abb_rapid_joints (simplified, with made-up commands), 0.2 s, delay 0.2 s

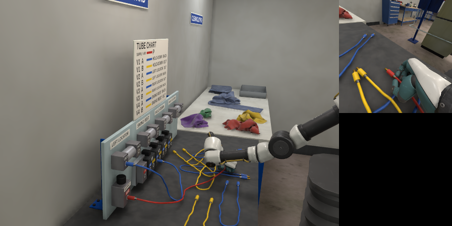R joints 42 -2 31 -40 -96 161, 519 -354 841, 24 -36 -90, -83 -56 0, 0, tips 18 37 106, 18 61 107, 6 44 74, -10 40 66, -22 39 59. Torso joints 425. Base. Camera 189 1030 1510, 41 -87 -26, -90 -43 3
MoveAbsJ [42.5,-1.6,30.8,-39.6,-95.5,160.6], v10, fine, tool0;
g_MoveTo 0.2;
Set_thumb [17.8,37.1,105.9];
Set_index [18.2,60.8,107.4];
Set_middle [6.4,43.7,74.2];
Set_ring [-10.0,40.1,66.3];
Set_little [-21.6,39.0,59.2];
Set_torso [424.6];
Set_base [0.0,0.0,0.0];

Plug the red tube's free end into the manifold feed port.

MoveAbsJ [42.2,-1.6,32.1,-39.7,-96.3,159.9], v30, fine, tool0;
g_MoveTo 0.0;
Set_thumb [19.0,51.3,97.9];
Set_index [20.8,45.9,99.6];
Set_middle [6.3,44.4,69.8];
Set_ring [-10.0,40.1,61.1];
Set_little [-20.0,40.0,54.4];
